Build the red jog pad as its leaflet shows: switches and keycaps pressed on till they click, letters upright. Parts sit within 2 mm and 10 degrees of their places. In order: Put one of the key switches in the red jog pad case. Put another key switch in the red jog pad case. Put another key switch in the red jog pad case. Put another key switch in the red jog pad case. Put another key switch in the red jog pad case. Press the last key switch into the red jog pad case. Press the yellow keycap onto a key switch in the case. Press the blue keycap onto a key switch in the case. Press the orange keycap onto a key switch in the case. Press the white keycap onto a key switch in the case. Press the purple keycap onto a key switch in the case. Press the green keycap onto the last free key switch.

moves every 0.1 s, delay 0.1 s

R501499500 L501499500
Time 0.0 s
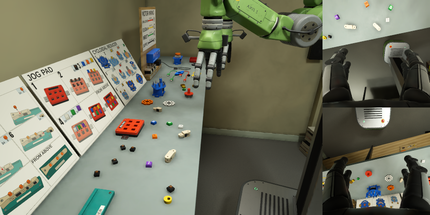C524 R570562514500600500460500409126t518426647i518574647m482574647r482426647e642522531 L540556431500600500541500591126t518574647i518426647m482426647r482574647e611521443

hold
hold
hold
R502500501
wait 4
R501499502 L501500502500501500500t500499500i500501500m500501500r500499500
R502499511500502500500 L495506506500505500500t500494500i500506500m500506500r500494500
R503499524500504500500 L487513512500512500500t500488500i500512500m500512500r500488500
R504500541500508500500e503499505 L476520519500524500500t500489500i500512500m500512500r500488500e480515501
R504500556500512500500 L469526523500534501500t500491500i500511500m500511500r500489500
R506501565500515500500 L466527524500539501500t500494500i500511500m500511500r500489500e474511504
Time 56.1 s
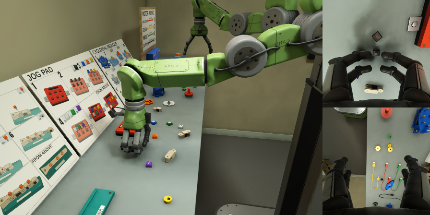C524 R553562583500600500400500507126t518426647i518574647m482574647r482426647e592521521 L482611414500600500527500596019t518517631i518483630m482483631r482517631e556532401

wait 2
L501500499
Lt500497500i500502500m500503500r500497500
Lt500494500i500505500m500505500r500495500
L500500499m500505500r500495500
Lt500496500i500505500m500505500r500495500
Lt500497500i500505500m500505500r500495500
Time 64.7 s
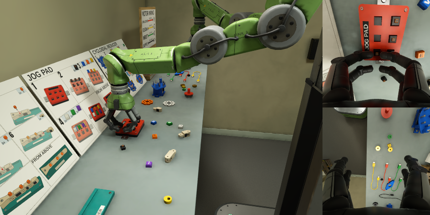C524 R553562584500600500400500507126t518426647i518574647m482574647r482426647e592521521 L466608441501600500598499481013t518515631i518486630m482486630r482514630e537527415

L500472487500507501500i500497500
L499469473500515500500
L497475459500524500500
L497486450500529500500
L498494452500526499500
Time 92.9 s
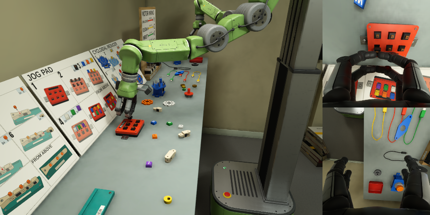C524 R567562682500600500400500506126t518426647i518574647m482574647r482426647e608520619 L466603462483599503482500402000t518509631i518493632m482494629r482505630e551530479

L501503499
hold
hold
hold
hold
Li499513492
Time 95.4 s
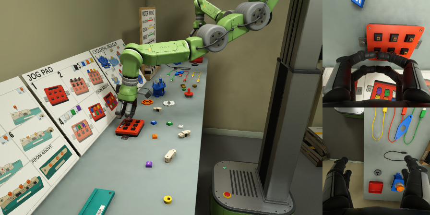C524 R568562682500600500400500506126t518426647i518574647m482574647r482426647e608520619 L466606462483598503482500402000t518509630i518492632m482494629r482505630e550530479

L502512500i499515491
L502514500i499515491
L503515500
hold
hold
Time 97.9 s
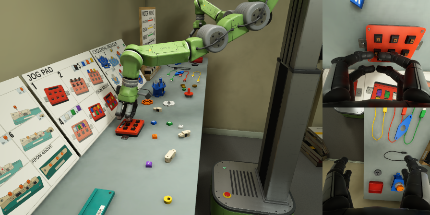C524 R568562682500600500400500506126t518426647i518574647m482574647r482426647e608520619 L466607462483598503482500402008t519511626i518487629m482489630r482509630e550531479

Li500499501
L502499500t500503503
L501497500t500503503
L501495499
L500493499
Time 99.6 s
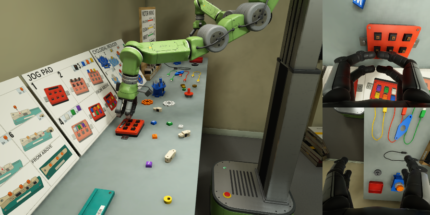C524 R568562682500600500400500506126t518426647i518574647m482574647r482426647e608520619 L466604462483598503482500402000t519508631i518491630m482491630r482507631e551530479

Lt500500499i500501500m500501500r500499500
Lt500497498i500505497m500505497r500494497
L500500500t500498498i500504498m500504498r500495497
L499503500r500496498
L500507500
L501509500
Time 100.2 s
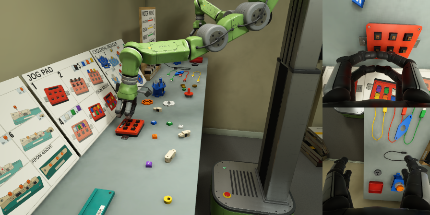C524 R568562682500600500400500506126t518426647i518574647m482574647r482426647e608520619 L465605462483598503482500402000t519506630i518494630m482493630r482505631e550530479

L501508499
L502509500t500497499i500505498m500505497r500495497
L502509500t500495498i500509496m500510495r500490494
L502510500t500493496i500512494m500513492r500487491
Lt500493497
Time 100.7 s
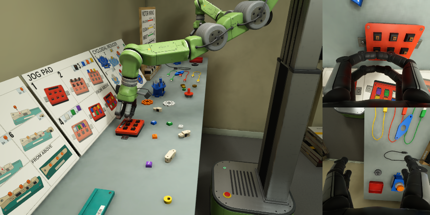C524 R568562682500600500400500506126t518426647i518574647m482574647r482426647e608520619 L465606462483598503482500402000t519506628i518494629m482493630r482505630e549529478

Lr500488492
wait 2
L502501500
L502495500
L502493500
L501492499
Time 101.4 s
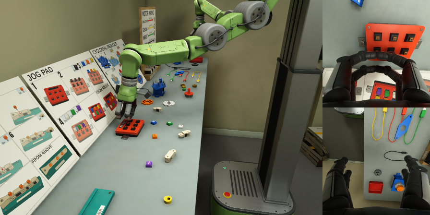C524 R567563682500600500400500506126t518426647i518574647m482574647r482426647e608521619 L465606462484599503482500402000t519506630i518494630m482494630r482504630e549530479

L502494500
hold
hold
hold
hold
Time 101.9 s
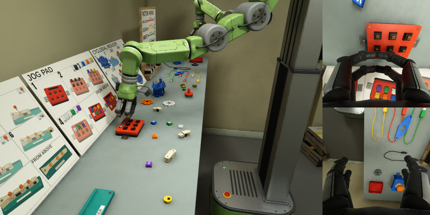C524 R568562682500600500400500506126t518426647i518574647m482574647r482426647e608520619 L465604462483598503482500402000t519506630i518494630m482494630r482504630e550530479

Lt499494497i500509495m500509495r500490494
L502493499t500497498i500506496m500506496r500493495
L502481500t500504499i500498498m500498498r500503498
L505467505500499500500t500513500i500488500m500488500r500514500
L511454513500499500500t500515501i500484501m500485501r500517500
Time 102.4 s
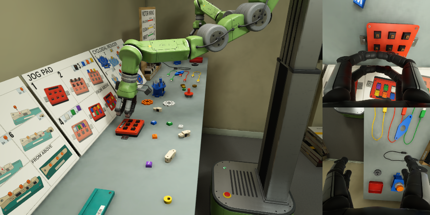C524 R567562681500600500400500506126t518426647i518574647m482574647r482426647e608520619 L465601462483598503482500402000t519507630i518494629m482493629r482505630e551530479

L520454525500498501500i500487502
L530463539500498501500t500505501m500493501r500507501
L537477549501497500500t500501500m500498500
L540487553501497500500
L540494553501497499500t500499500m500501500
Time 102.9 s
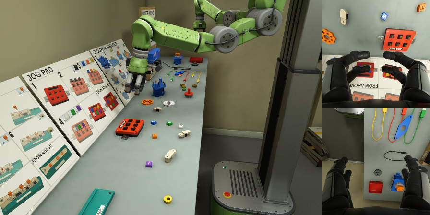C524 R568562682500600500400500506126t518426647i518574647m482574647r482426647e608520619 L476582477480598502486499401026t519521631i518480631m482479630r482521630e564533487

L540498554501497499500r500499500
L539500555501497500500i500501500e536510517
L539501555501496500500e533509514
L537501556501496500500r500499500e529507512
L535500557501496500500
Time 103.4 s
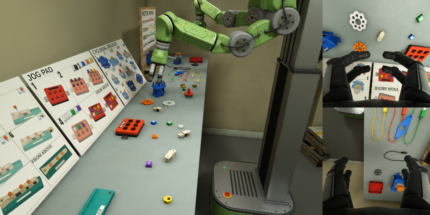C524 R568563682500600500400500506126t518426647i518574647m482574647r482426647e608521619 L496580504479598501492499400024t519520631i518480631m482480630r482520631e584539496

L533500558501497501500
L531500560501497501500
L529501561501496501500
L527500561501496500500
L526500562501497500500
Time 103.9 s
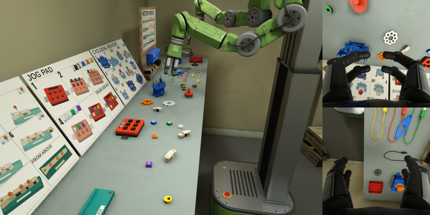C524 R568562682500600500400500506126t518426647i518574647m482574647r482426647e608521619 L512580535476597499500499400024t519520631i518480630m482480630r482520631e593539501

L524501563501497501500
L523504563501497501500
L523508562501497500500
L521514556501498500500
L517521547501498501500
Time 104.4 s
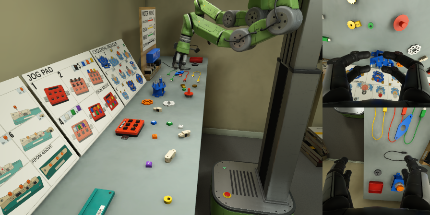C524 R568563682500600500400500506126t518426647i518574647m482574647r482426647e608521619 L524582567475597498506499400024t519520631i518480630m482480630r482520631e591536513

L512524532
L507522517
L504515506
L502507501
L501501499501500500500
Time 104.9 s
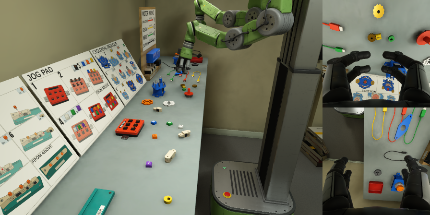C524 R568563682500600500400500506126t518426647i518574647m482574647r482426647e608521619 L529592582474597497508499400024t519520631i518480630m482480630r482520631e589537521

hold
hold
hold
hold
hold
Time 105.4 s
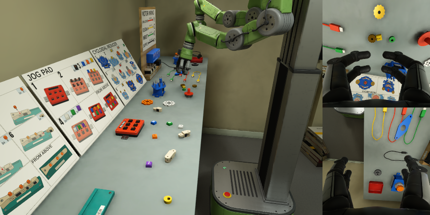C524 R568563682500600500400500506126t518426647i518574647m482574647r482426647e608521619 L529593582474597498508500400024t519520631i518480630m482480630r482520631e590537521

L501500498
hold
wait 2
L501502499500506500500
L501505499500513501500
L502509499500522501500
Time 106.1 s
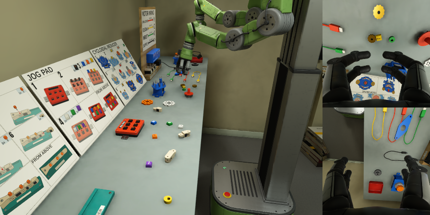C524 R568563682500600500400500506126t518426647i518574647m482574647r482426647e608521619 L529593582474597499505500400024t519520631i518480630m482480630r482520631e590537520

L502511500501530501500
L503512501501536501500
L503511502501537502500
L505511501501538502500
L505511501501538502500
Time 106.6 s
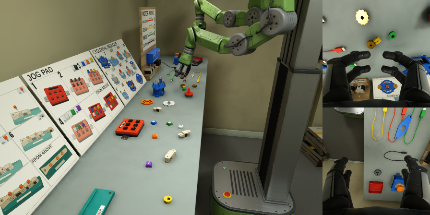C524 R568562682500600500400500506126t518426647i518574647m482574647r482426647e608521619 L530599583475596513454500411024t519520631i518480630m482480630r482520631e592542514

L505512501502538501500
L505513501502536501500
L504515500502530501500
L504518499501522501500
L503518499500512500500
